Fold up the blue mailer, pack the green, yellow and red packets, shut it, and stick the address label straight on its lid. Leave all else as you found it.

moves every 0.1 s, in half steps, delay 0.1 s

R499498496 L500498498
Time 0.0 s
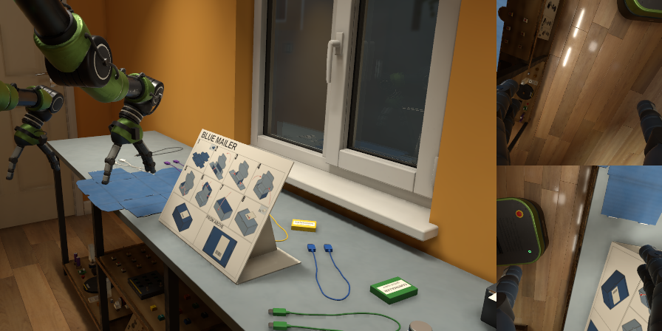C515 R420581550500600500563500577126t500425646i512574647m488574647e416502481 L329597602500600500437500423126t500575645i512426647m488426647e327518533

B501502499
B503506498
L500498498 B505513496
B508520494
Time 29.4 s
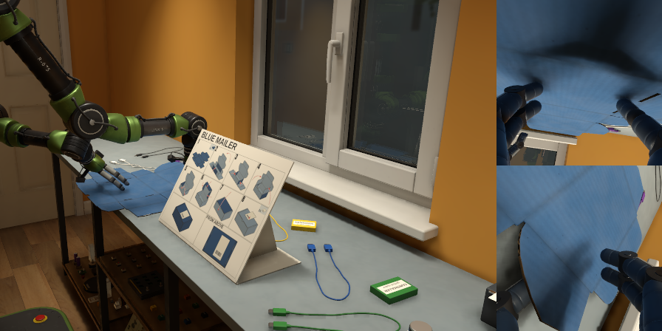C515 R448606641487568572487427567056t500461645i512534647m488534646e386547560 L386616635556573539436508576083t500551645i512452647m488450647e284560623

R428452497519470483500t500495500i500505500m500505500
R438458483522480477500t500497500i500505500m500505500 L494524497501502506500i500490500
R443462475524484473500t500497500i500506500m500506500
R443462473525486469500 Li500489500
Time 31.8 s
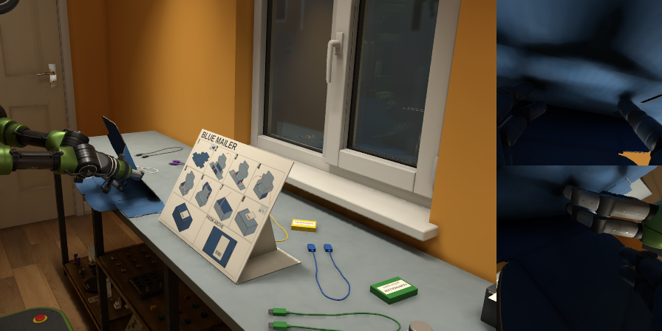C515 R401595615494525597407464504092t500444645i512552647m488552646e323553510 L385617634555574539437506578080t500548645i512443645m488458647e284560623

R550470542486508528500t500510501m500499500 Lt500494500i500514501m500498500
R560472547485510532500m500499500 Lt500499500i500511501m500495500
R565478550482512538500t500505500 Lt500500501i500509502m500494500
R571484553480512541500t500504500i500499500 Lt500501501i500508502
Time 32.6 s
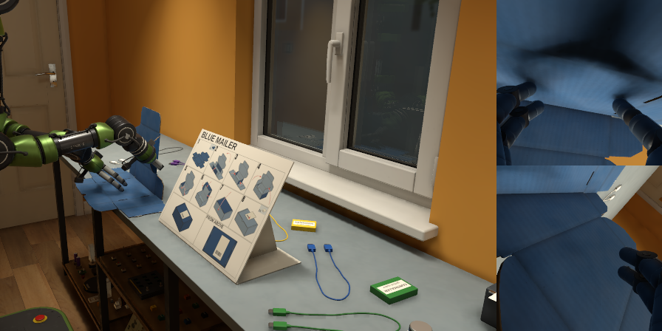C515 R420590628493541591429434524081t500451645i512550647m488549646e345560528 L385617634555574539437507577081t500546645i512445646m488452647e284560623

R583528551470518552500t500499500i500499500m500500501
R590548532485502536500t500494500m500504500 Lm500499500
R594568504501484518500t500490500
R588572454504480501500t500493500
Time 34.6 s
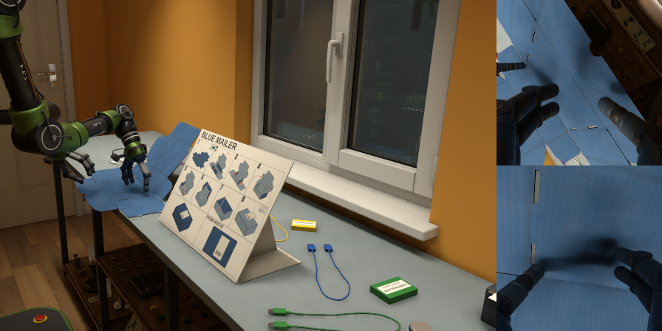C515 R406616626505600506425499566078t500452645i512547647m488547646e358557554 L358607624570571498430569520041t500529645i512470646m488471646e246550623

Lt500496500i500503500m500503500
R498514498 L489498492t500504501i500499501m500498501
Lt500510503
hold
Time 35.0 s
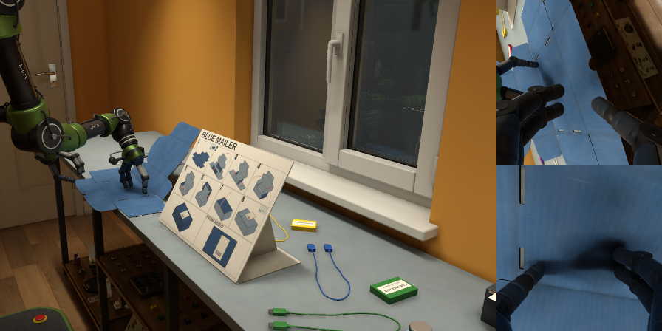C515 R405617626504600506424499565077t500452645i512545646m488547646e358556554 L355606622574567493434574507035t500526645i512474646m488474646e240547619

hold
Ri500503501
Ri500503502
Ri500504502 L502500500
Rt500500501 L502502500
hold
Ri500505502 L502502500
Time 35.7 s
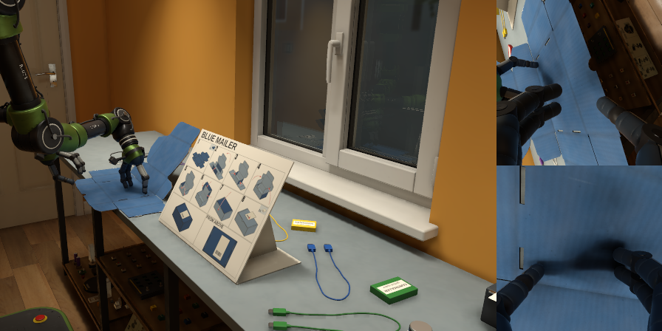C515 R405617626504600506424499565077t500452645i512545646m488547646e358556554 L355607622574567493434574507039t500528646i512473646m488473646e240547619

hold
hold
Ri500506502 L493522507500506500500
L484544514500510500500
Ri500507501 L482566515500512500500
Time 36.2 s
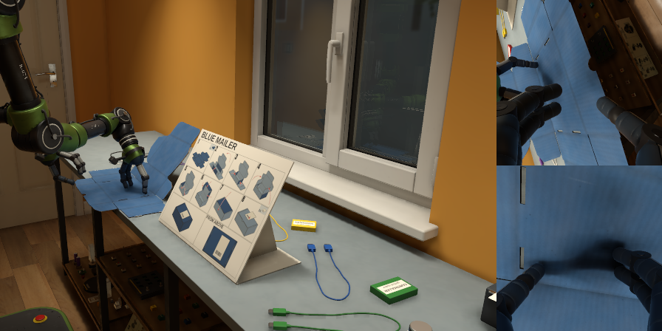C515 R405617626504600506424499565077t500452646i512545647m488547646e358556554 L354609623574567491434574508039t500528646i512473646m488473646e240547617

L492572515
L523558524
Rt500500499i500508501 L550536534
L552516532
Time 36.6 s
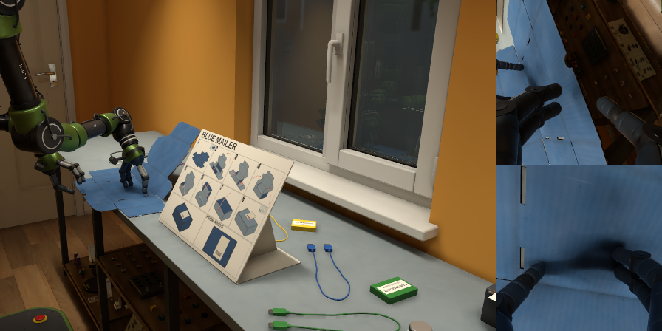C515 R405617626504600507424499565077t500452646i512545647m488547646e358556554 L354618625574567488434575511039t500528646i512473646m488473646e244549613

L536502519500500502500
L517478509
Ri500508500 L508456503
Ri500509500 L505450505
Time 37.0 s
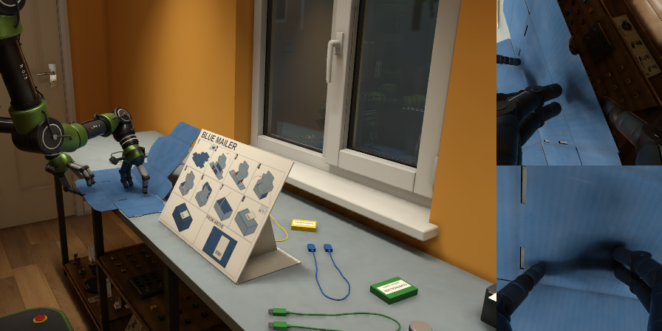C515 R405617626503600507424498565077t500453645i512546647m488547646e358557554 L360618628573567488434574511039t500529646i512473646m488473646e248551613

L507452505
Rt500499501 L515448510
L524436514500500498500
Ri500509501 L539432524499500494500t500496499
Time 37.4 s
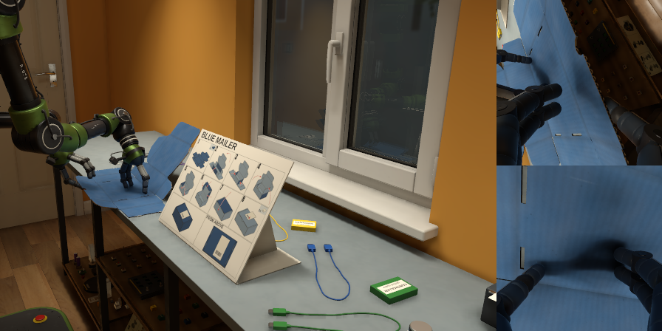C515 R405617626504600507424499565077t500453645i512546646m488547646e358556554 L361610629573567488434574510042t500532646i512473646m488473646e249552612

L550436532498500488500
L559450539496500473500t500493498
L562466544494500459500t500492498
L562488546493500450500t500491498
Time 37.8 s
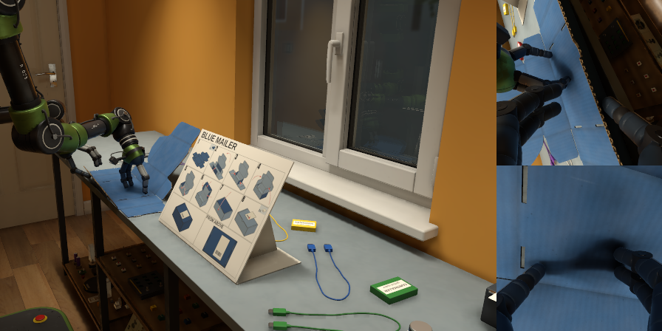C515 R405617627504600506425499566077t500453646i512546646m488547646e358556554 L369601635580558487442581509043t500533646i512473646m488473646e254553610

Rt500498500i500510501 L556502545493500448500t500490498
L539510534496500461500
L520506517497500479500t500497499i500497500m500497500
L491494493503500509500t500501500
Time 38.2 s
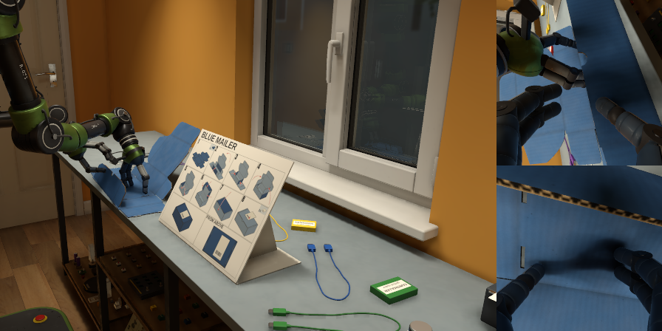C515 R405617627504600507425499566077t500452646i512546647m488547646e358556554 L376601640591540485461592506035t500525644i512473646m488473646e258554606

L466486471507500535500t500504501i500496500m500496500
L445492464510500554500t500508501i500496500m500496500
L431506472510498558500t500509502
L424520511508492544500t500517501i500490500m500490500
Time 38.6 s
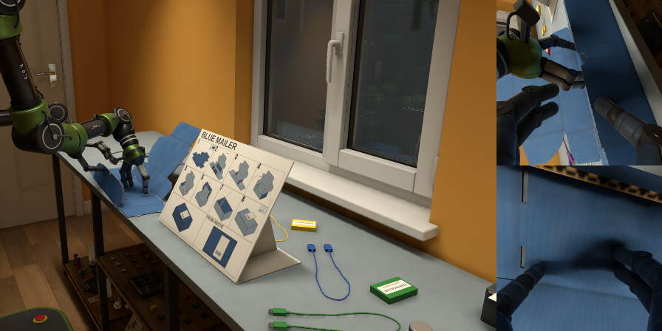C515 R405617627504600507425499566077t500452646i512547647m488547646e358556554 L372599636583554486447584509043t500529644i512468646m488468646e255554609

L424530551504486525500t500517501
Ri500510500 L435542585501476508500t500513500
L457546599500472498500t500503500
L497524587501496496500t500497500
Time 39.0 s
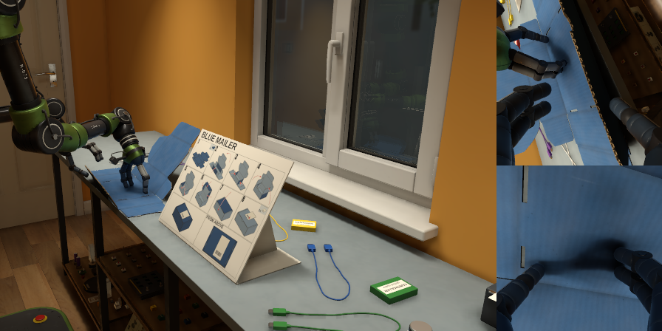C515 R405617627504600507425499566078t500452646i512547647m488547646e358556554 L360605646576565495435576504069t500546646i512460646m488460646e256553603

L533496564500530498500
Rt500498499 L560472531500560500500
L570466504500574500500
L570470478500580500500
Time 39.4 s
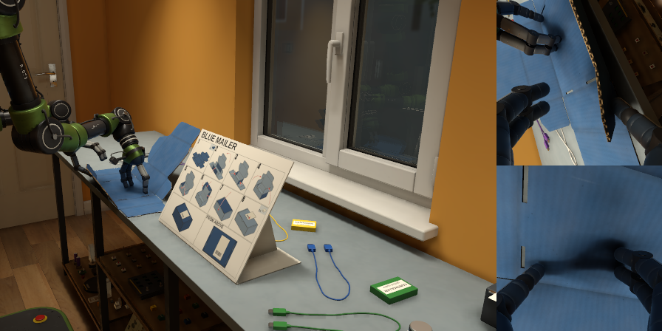C515 R406617626504600507424499566078t500451645i512547646m488547646e358556554 L365605653575564482438577514067t500544646i512459646m488459646e269557608

L563476457502582500500t500498500
Rt500501500 L550486439500584500500t500497499
L537494427500582500500
Rt500501501i500510501 L518506420500576500500
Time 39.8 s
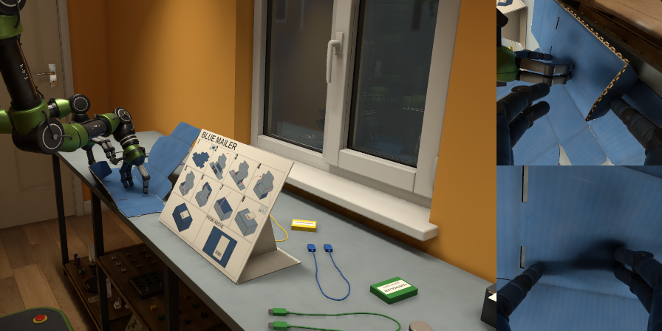C515 R406617627504600507424498565079t500451645i512547646m488547646e358556554 L374601646560564453449577540067t500543645i512459646m488459646e280559618

L504514422500566500500t500497500
Rt500501501 L494514443500546500500
L494508471500522500500t500498501
Rt500501500 L502496510498492500500
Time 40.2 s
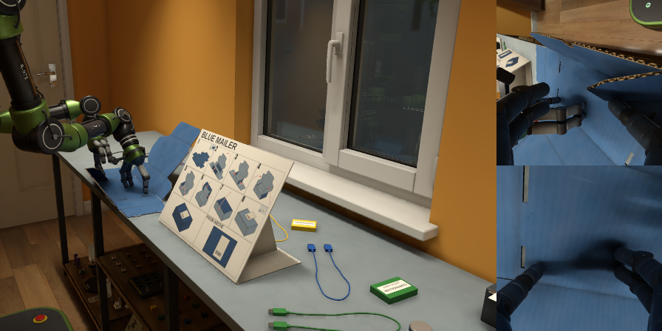C515 R406617626504600507424499565079t500451646i512547646m488547646e358556554 L375603635541565436465576555064t500541645i512459646m488459646e283560620

Rt500502500 L507486546498464500500t500500501
L499484573500440500500
R495506495 L483488584500424500500t500502500
R493470495498496498500 L464498580500416500500
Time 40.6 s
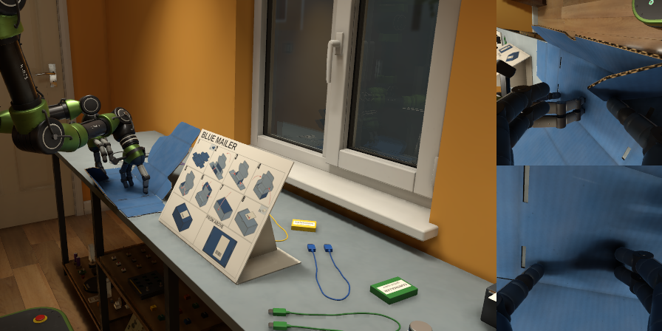C515 R406617626504600507424499565079t500452645i512547647m488547646e358556554 L375601643555564447454577545064t500540646i512459646m488459646e281559618

R487430490498488498500 L453506574500420500500
R479400481500470498500i500502500 L453508584500450498500
R467394467504450501500t500499500i500493499 L465506598501486496500
R458414455504432503500i500492499 L495506600505524491500
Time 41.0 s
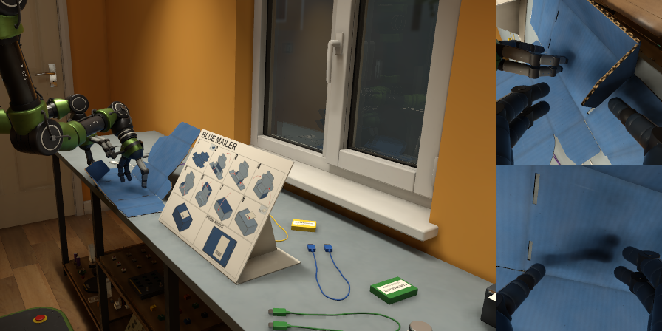C515 R403605624504600507417499556081t500453646i512554647m488547646e356558550 L369602657570564466443577528065t500542646i512459646m488459646e277559613

R455436449503422505500i500493499 L525510591512548486500
R453454449503418505500 L544514573524556477500
R451466448505418505500i500498500 L548518556533556470500
R451472448506418503500 L542520543540552463500
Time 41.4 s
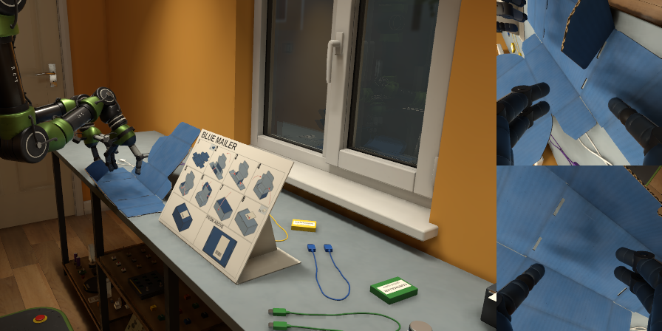C515 R397597618498600509403496522078t500452646i512548646m488547646e351560535 L373604669566561455457579544065t500542646i512459646m488459646e287560622

R451478448506418503500 L539520534542550460500
R451490448506418503500 L540520530545546456500
R455506451505420505500 L544520531545542454500
R463540460505430505500 L556520533543538456500
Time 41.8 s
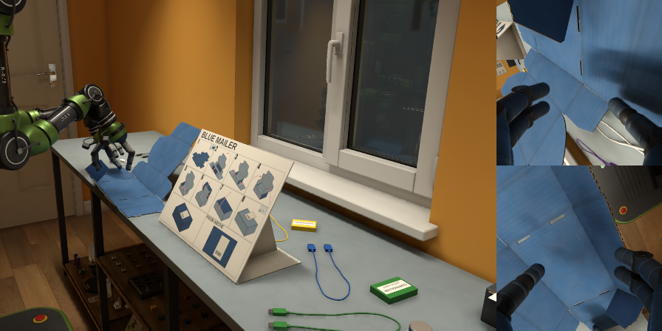C515 R389594610492599510403494478078t500452646i512547646m488547646e345559521 L379607674565557450489572568065t500542646i512459646m488459646e289560625

R476574472506444503500 L567520528538532461500
R496606489504466503500 L574514493528522472500
R514620502 L572508454
R519606509502494500500 L553502445
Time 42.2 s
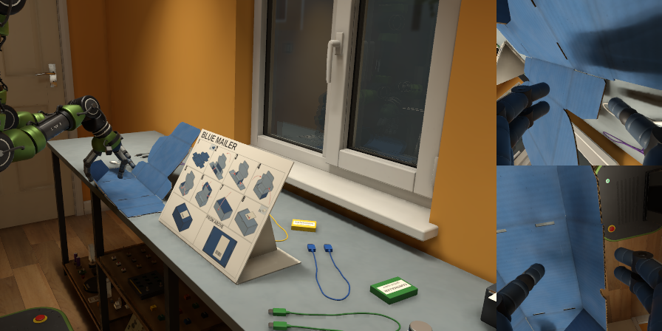C515 R386606606488599508413493451078t500452646i512547646m488547646e342558515 L389610677567554449515557580065t500542646i512459646m488459646e292559628

R515582506 L528498460
R508548503 L511498481
hold
hold
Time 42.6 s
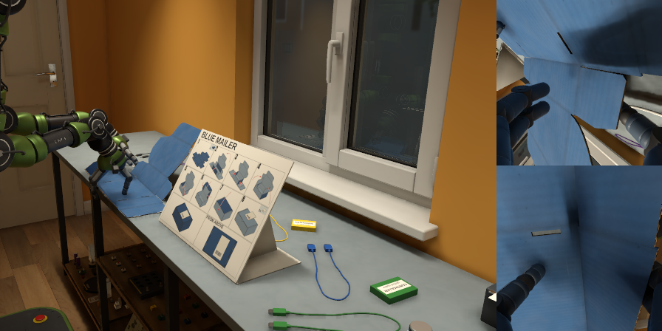C515 R388616608489599510414495449076t500454645i512547646m488547646e342558516 L395610671568554450517555582066t500542646i512459646m488459646e291559627

hold
Rt500497501
hold
Rt500496501
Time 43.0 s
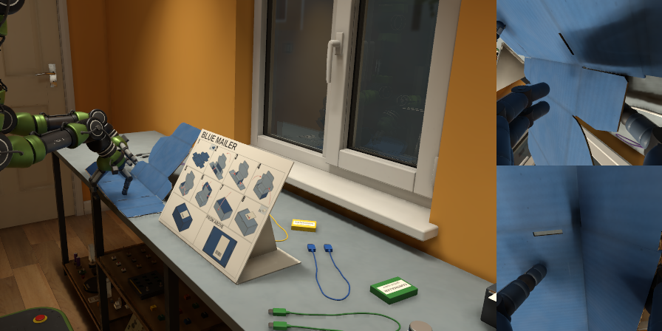C515 R388617608490599511414497449075t500455645i512547646m488547646e342558515 L395610671568553450517556581066t500542646i512459646m488459646e291559627

Rt500495501 L497496495498500500500
Rt500494501 L481484481491496505500
L463470462483490508500
L459460447476484513500
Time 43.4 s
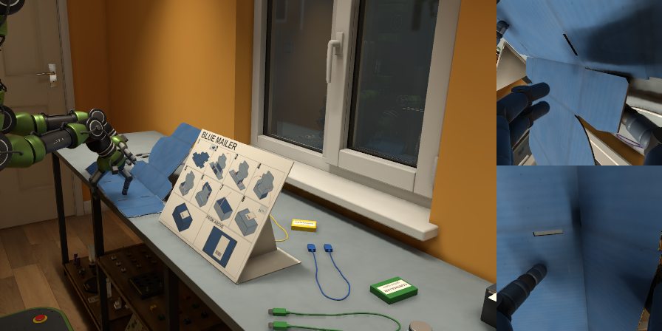C515 R388617608490599511414497449075t500455645i512547646m488547646e342558515 L392608669568553449514559580066t500542646i512459646m488459646e290560625

Rt500493501 L469456439474480514500
L490460434477484519500
Rt500492501 L508468432479488521500
L528478433480494527500
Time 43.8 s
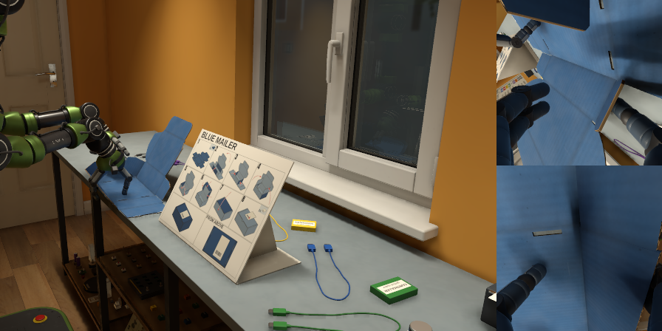C515 R388617608490599511414497449076t500454645i512547646m488547646e342558515 L389602659568552449502569572067t500543646i512459646m488459646e285560620

L546488438477496533500
R500518498t500492500 L562502449477498535500
L568512462479498533500t500498499
Rt500491500 L554512476486498524500t500498499
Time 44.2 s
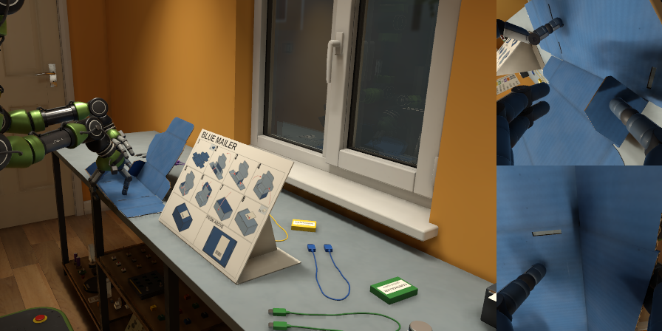C515 R388617608491599511414497449076t500454646i512547646m488547646e342558515 L397601651560557444488576564066t500543645i512459646m488459646e292559626

L530506488
L490496502502500498500t500499500
Rt500490500 L459486514511502483500
Rt500489500 L439488531519504470500
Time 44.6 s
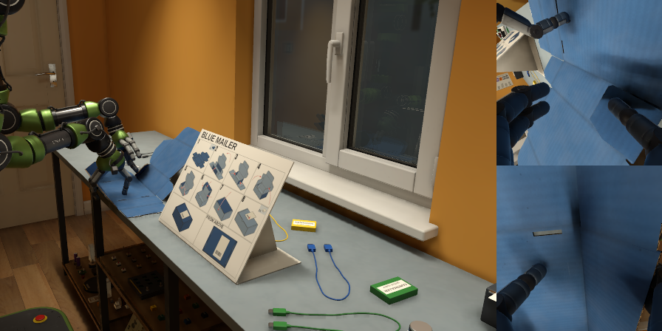C515 R388617608491599511414497449076t500454645i512547646m488547646e342558515 L398601650559558443485576563064t500541645i512459646m488459646e294559627

L434494549522504463500
L446506563522504463500t500501501
Rt500489500 L459516575519504470500t500498500i500503500m500503500
L457516589t500493500i500505500m500505500
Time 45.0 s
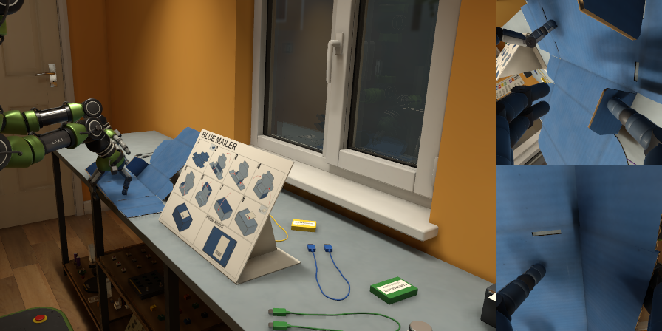C515 R388617608491599511414497449077t500453645i512547646m488547646e342558515 L388601660568552448502570572063t500540645i512460646m488460646e285560621

Rt500489500 L445512601502502498500t500498500i500503500m500503500
L428506607491502517500t500491499i500507500m500507500
L414504604481502536500t500502500i500499500m500499500
Rt500488500 L408506591472504550500i500499500m500499500
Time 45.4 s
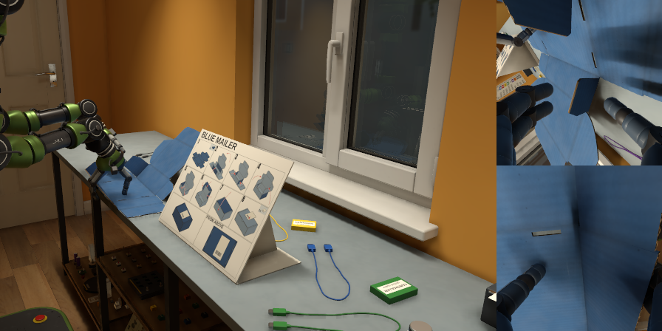C515 R388617608490599511414497449077t500453645i512547646m488547646e342558515 L379602674565554446499572570052t500534645i512465647m488465646e289560625

L405512579465504560500
L412532564465504561500
Rt500488500 L426548552467504556500
L449544533478504541500
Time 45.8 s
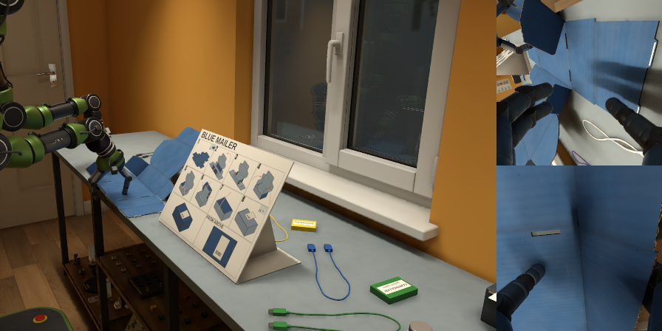C515 R388617608491599511414497449077t500453646i512547646m488547646e342558515 L364607684547559435478580556059t500539645i512463646m488463646e297558638

hold
hold
hold
L502500500500500502500
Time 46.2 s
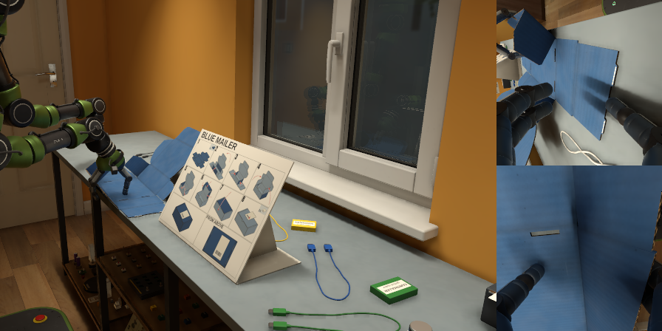C515 R388617608491599511414498449078t500452646i512547646m488547646e342558515 L360610687540560431470580552059t500539645i512463646m488463646e299557642

L502500500
L502502500
L504508499
L507512497
L509512491
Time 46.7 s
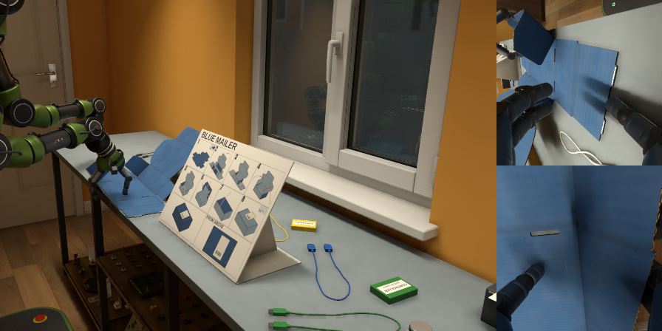C515 R388617608491599511414498449078t500452646i512547646m488547646e342558515 L360610686540560431470580552059t500539645i512463646m488463646e299557643

L512506488
L513504484
Rt500490499 L513502484
L510496485t500502501
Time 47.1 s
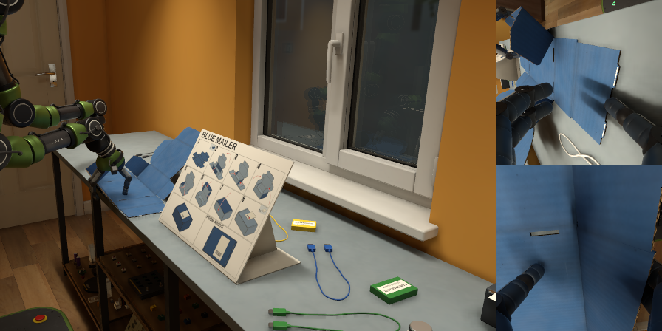C515 R388617608491599511414498449078t500451646i512547646m488547646e342558515 L362611685540560431470580552058t500538645i512463646m488463646e299557642

L508490489
Rt500491500 L507484491
R500516498 L505480491
L505478491
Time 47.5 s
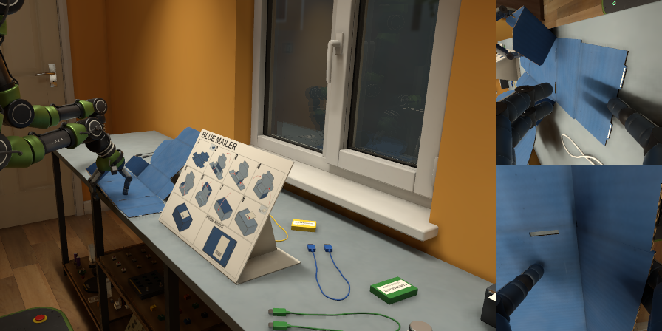C515 R388617608491599511414497450079t500451645i512547646m488547646e342558515 L362610684540561431470579553063t500543646i512463646m488463646e299557641

L505476491t500495500
Rt500492500 L508474489t500494500
L508474487t500493499
L510474485t500492499
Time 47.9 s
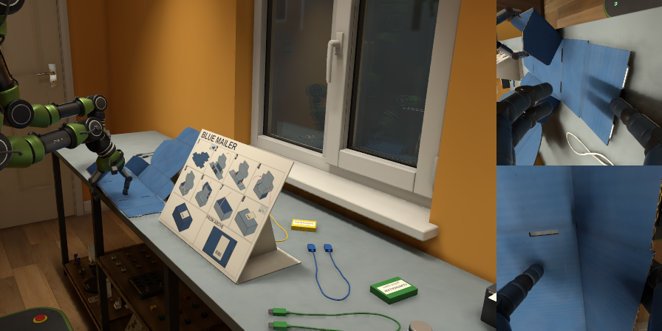C515 R388617608491599511414497450079t500451645i512547646m488547646e342558515 L363606684540561432469579553064t500544646i512463646m488463646e299557640

L511474483t500491499
Rt500493501 L511476479t500491500
L511476477
Rt500494501 L514478476t500492500
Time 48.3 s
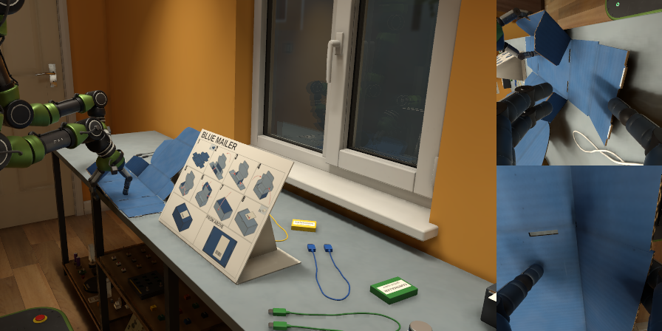C515 R388617608491599511414497450079t500451645i512547646m488547646e342558515 L364601682540562432469579553061t500540645i512463646m488463646e299557640

L514480474
L511488477t500494500
L508498487
Rt500494500 L495520509t500499501
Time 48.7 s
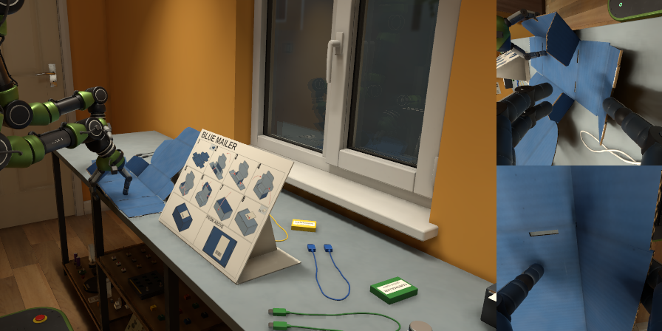C515 R388617608491599511414498450079t500451646i512547646m488547646e342558515 L365598680540561432469579553054t500533645i512463646m488463646e299557639

Rt500495500 L481542532t500502501
L478566539t500504501
L481578534t500505501
L487562522t500504501
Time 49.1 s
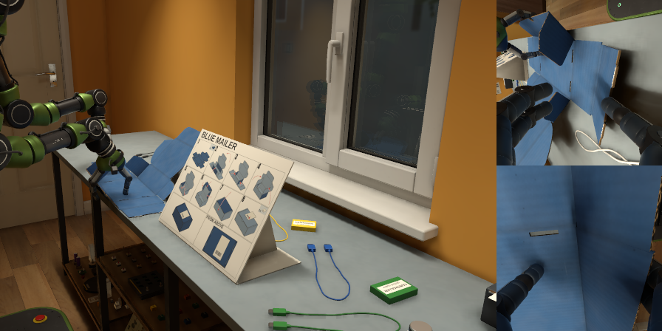C515 R388617608491599511414498450079t500451646i512547646m488547646e342558515 L363604684540560431470580552055t500535646i512463646m488463646e299557641

L492538511t500503500
hold
Rt500495500
hold
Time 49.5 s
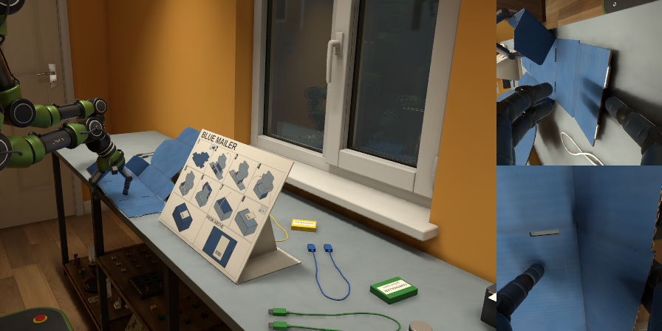C515 R388617608491599511414498450079t500451645i512547646m488547646e342558515 L361610686540560431470580552059t500538646i512463646m488463646e299557642

hold
R498518498t500496501 L519500483
R498520498 L536496465t500503500i500497500m500497500
L541462456494500497500
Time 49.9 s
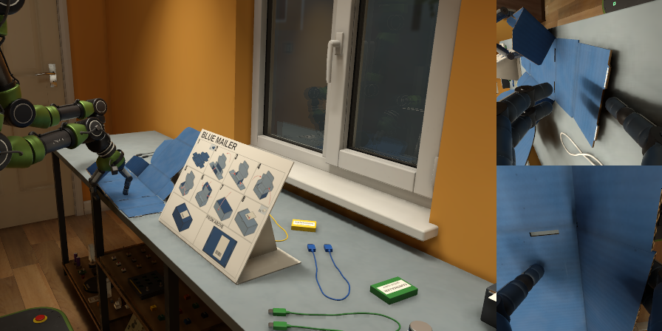C515 R389617608491599511414498450078t500452645i512547646m488547646e342558515 L363610684540560431470580552060t500539646i512462646m488462646e299557642

L535424457489500494500t500504500i500496500m500496500
L534384450479500489500t500504500i500496500m500496500
L538366437470500483500t500504500i500496500m500496500
L549372418459500476500
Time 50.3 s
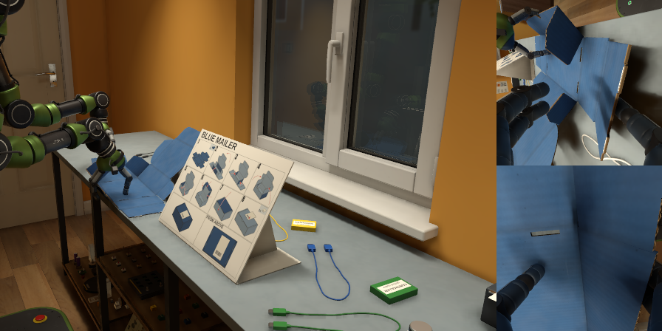C515 R389617608491599511414498450078t500452645i512547646m488547646e342558515 L369596676543553427474585545070t500545646i512458646m488458646e299557640

L555390403450500470500
L560426394442502467500
L562468398441502465500t500499500
L557536446456500457500
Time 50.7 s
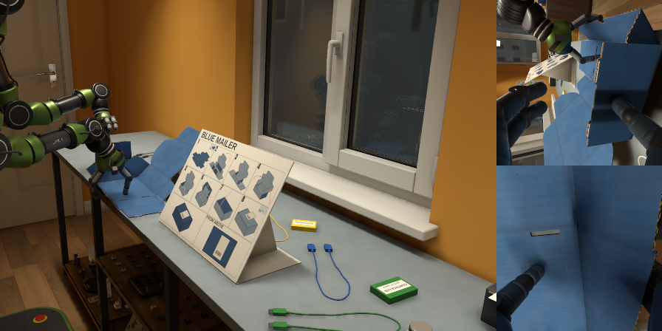C515 R389617608491599511414498450078t500452645i512547646m488547646e342558515 L379581659549520415491598517072t500545646i512456646m488456646e299558637

L547592499475496452500i500501500m500501500
L542612530499492453500t500499500
L539604534516492462500t500499500
Rt500496501 L541588524527492470500t500501500
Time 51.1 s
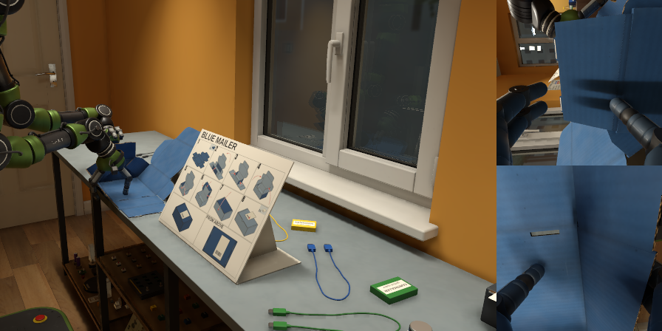C515 R389617608491599511414498450078t500452646i512547646m488547646e342558515 L386596662554505416514598514069t500543645i512457646m488457646e301557640

R498520498495502509500 L540574518532492472500t500503500i500498500m500498500
R500518500492512515500 L536554515530498476500t500504500
R501514504489524523500 L532532513526504478500t500506500i500496500m500496500
R501512508485536530500 L530516513522510477500t500507500
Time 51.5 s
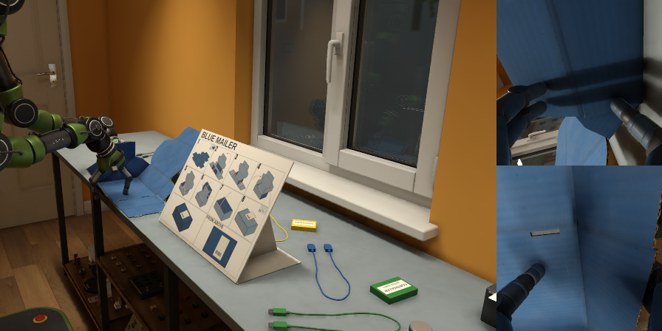C515 R389616609489599511411496454077t500453646i512547646m488547646e342558516 L390604664555509417526593527074t500546645i512454646m488455646e303556642

R501510510485544534500 L530508513519512479500t500506500i500497500m500496500
R500510512484550538500t500494500 L528504512517514478500i500496500m500496500
R500510512486554540500 L528502512517514478500t500503500i500495500m500495500
R500512512488556541500t500493500m500499500 L527502510517514478500i500495500m500496500
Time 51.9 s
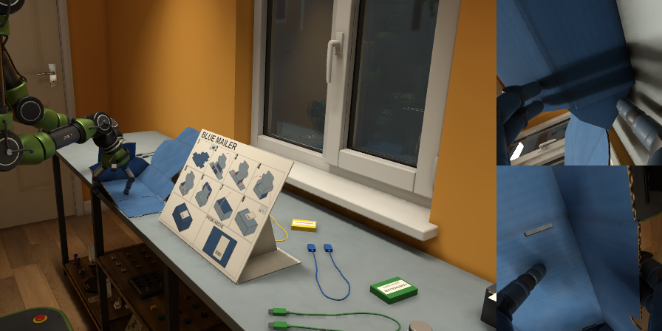C515 R389615612478597510405481476076t500454645i512547646m488548646e346559525 L394605666550511414539586533085t500552645i512448646m488451646e307554646

R501512510488554539500 L527502510515514478500t500499500i500498500m500498500
R501514506491548533500 L524504500505522481500t500499500i500501500
R499516504492542529500t500492501 L524504491492530483500i500503501
R498518500494534525500 L517502482487534482500t500498500i500506501m500502500
